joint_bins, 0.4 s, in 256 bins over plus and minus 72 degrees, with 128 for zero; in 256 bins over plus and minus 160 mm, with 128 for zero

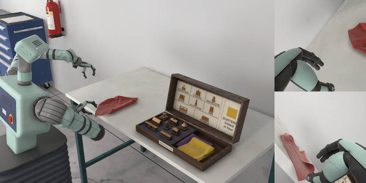R joints 57 11 -80 109 22 -154 141, 444 29 42, 73 -22 -64, 66 -1 75, 39, tips 13 14 105, 18 65 106, 3 65 106. L joints 88 82 -71 111 83 -62 66, 580 254 162, 14 -3 -99, -97 19 -14, 44, tips 13 -11 104, 18 -67 106, 3 -67 106. Torso joints 202. Base. Camera -414 -1411 953, 58 69 -43, 76 -66 -3

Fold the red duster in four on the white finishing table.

120 123 117 110 94 131 135 149 128 125 128 128 130 128 128 131 128 128 128 128 128 128 128 128 141 128 128 128 128 128 128 128 128 128 128 128 128 128
